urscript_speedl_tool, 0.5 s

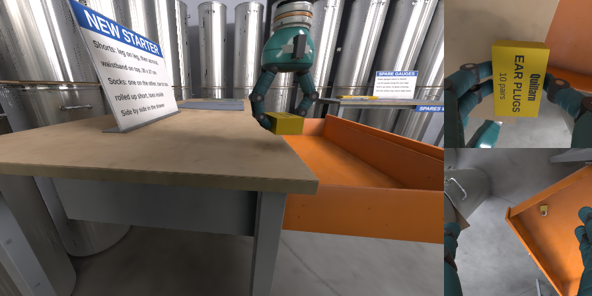R 401 -205 121, 0 100 0, -82 0 57, 126, tips 0 -75 146, 12 74 147, -12 74 147. L 116 58 322, 1 100 0, 100 -1 9, 45, tips 0 31 145, 12 -31 146, -12 -31 146. Base. Head 34 20. Camera 913, 0 34 94, 100 0 0

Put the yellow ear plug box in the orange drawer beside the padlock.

speedl(in_tool([0.000, 0.000, 0.000, 0.00, 0.00, 0.00]), a=5) # right
rq_move(0) # right
set_thumb([0.000, 0.000, 0.000]) # right
set_index([0.000, 0.000, 0.000]) # right
set_middle([0.000, 0.000, 0.000]) # right
speedl(in_tool([-0.007, 0.132, -0.001, 0.00, -0.01, 0.18]), a=5) # left
rq_move(195) # left
set_thumb([0.000, 0.000, 0.000]) # left
set_index([0.000, 0.000, 0.000]) # left
set_middle([0.000, 0.000, 0.000]) # left
set_base([0.000, 0.000, 0.000])
set_head([0.00, 0.00])
